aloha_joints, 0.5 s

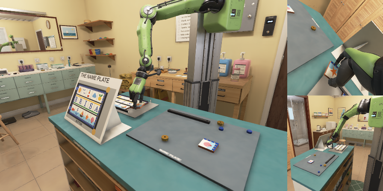R joints -60 74 82 -20 107, 181 -629 74, -14 -5 -99, 73 -68 -7, 33, tips 15 14 124, 15 79 125, 7 45 63, -10 42 56. Torso joints 931. Base. Camera 899 -816 367, -91 28 -32, 30 95 -3
[-1.051, 1.283, 1.440, -0.357, 1.862, 0.35, 0.015, 0.014, 0.124, 0.015, 0.079, 0.125, 0.007, 0.045, 0.063, -0.010, 0.042, 0.056, 0.931, 0.000, 0.000, 0.000]

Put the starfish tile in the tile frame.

[-1.080, 1.243, 1.499, -0.570, 2.046, 0.19, 0.016, 0.022, 0.123, 0.016, 0.070, 0.124, 0.007, 0.045, 0.063, -0.010, 0.043, 0.056, 0.931, 0.000, 0.000, 0.000]
